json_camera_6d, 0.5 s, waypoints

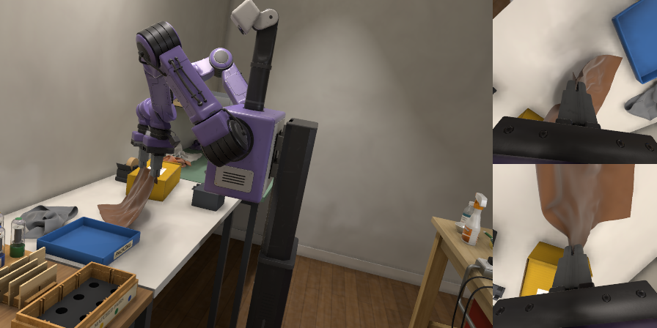R -396 2 1488, -17 96 21, -86 -4 -51, 3. L -307 29 1314, -17 96 22, -82 -2 -57, 2. Base. Camera 554, 17 -96 -22
{"right": {"position": [-0.396, 0.002, 1.488], "rotation": [0.480, 0.273, -0.834, -0.860, -0.042, -0.509], "gripper": 0.003}, "left": {"position": [-0.307, 0.029, 1.314], "rotation": [0.548, 0.275, -0.790, -0.819, -0.018, -0.574], "gripper": 0.002}, "base": [0.000, 0.000, 0.000]}

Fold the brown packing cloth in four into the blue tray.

{"right": {"position": [-0.362, -0.078, 1.484], "rotation": [0.590, 0.275, -0.759, -0.789, -0.003, -0.615], "gripper": 0.003}, "left": {"position": [-0.237, -0.028, 1.321], "rotation": [0.612, 0.273, -0.742, -0.773, 0.007, -0.634], "gripper": 0.003}, "base": [0.000, 0.000, 0.000]}
